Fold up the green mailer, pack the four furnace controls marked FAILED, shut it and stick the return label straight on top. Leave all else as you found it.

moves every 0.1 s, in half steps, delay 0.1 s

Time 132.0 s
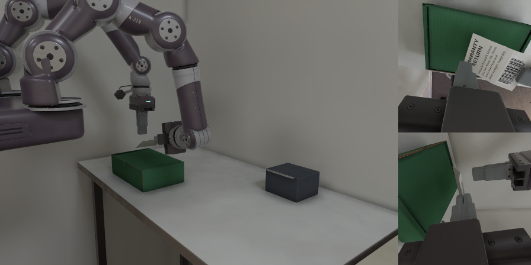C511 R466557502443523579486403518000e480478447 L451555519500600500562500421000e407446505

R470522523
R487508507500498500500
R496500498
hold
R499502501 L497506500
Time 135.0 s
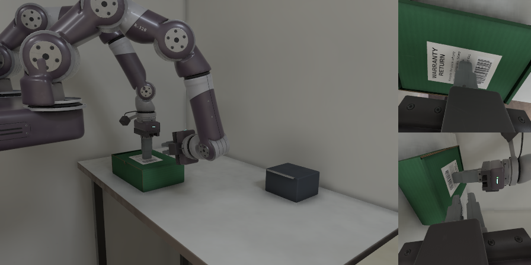C511 R476561488440523576486403518012e486484439 L456576513500600500562500421000e418461504

hold
L499498496
L506488489
L525486468
L534490454
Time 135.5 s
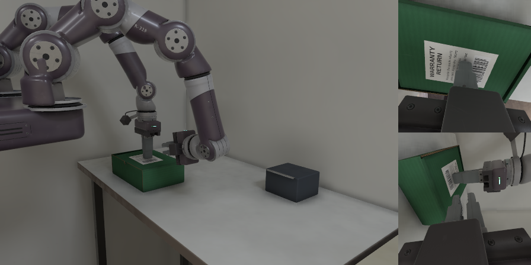C511 R476561488439523576486403518012e486485439 L458575512500600500562500422000e418461503

L522500465
L506508489
L497512500
L496510501
L497508500
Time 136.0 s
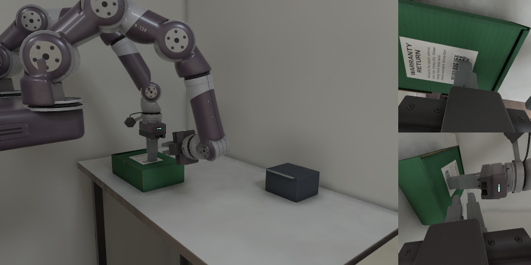C511 R476561488439523576486403518012e486484439 L462576506500600500562500421000e420463499

L497510500
hold
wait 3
R499498501
R498498504
hold
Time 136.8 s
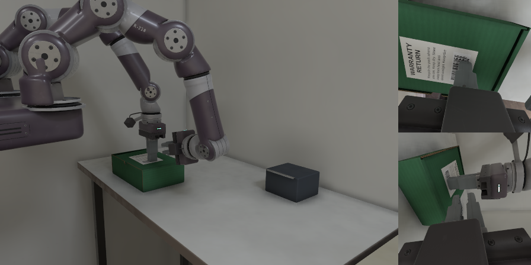C511 R476561488439523576486403518012e486485439 L462576506500600500562500422000e420464499

hold
R500496500500500500530 L494502503499500501508
R500480497 L485464514
R502462496500500500540 L472422529500500500522
R499450496500500500528 L448416552
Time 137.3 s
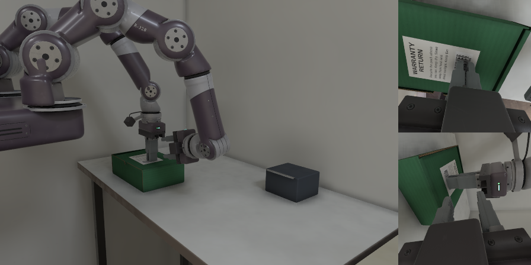C511 R477560488439523576486403518042e486483439 L461574507500600500562500422006e419461500

R496452496 L426436576500500500520
R497470497 L418448585
L418452588499500501521
L420454587
L425456581
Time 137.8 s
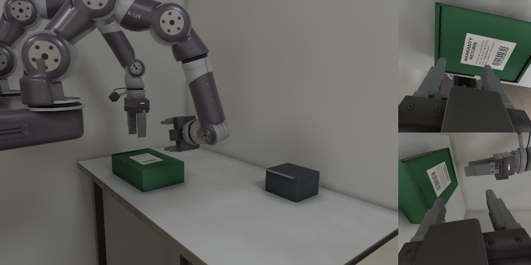C511 R477551488440523576486403518070e484475438 L444556526501600499562499422070e404445510

L449470551
Re499502499 L477488519e493488510
hold
hold
hold
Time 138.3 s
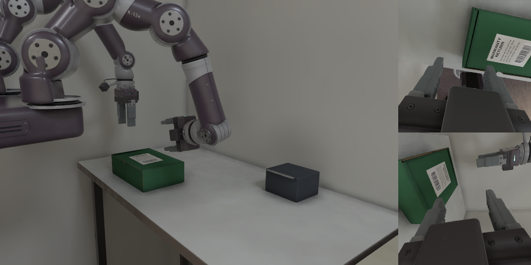C511 R477551488439522576486403518070e484476438 L433550537500600499562499422070e396439515

hold
hold
R494498500 L496498501
hold
R497498500
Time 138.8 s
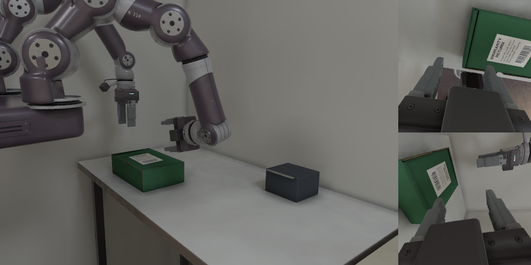C511 R477551488439522576486403518070e484476438 L433551537500600500562500422070e396439515

hold
hold
hold
hold
hold
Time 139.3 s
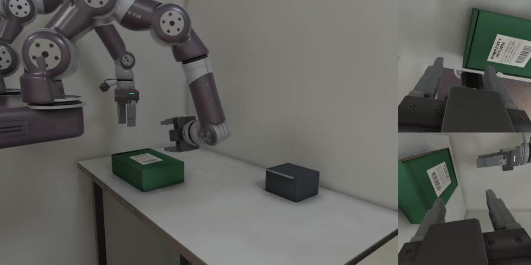C511 R477551488439522576486403518070e484476438 L433551538500600500562500422070e396439515

hold
hold
hold
hold
hold
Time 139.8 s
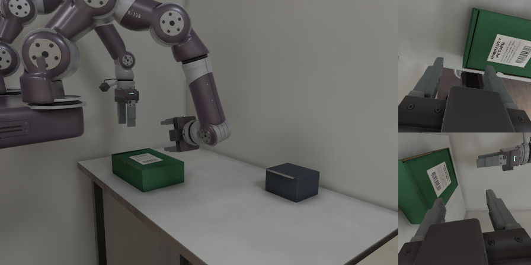C511 R477551488439522576486403518070e484476438 L433551538500600500562500422070e396439515

done
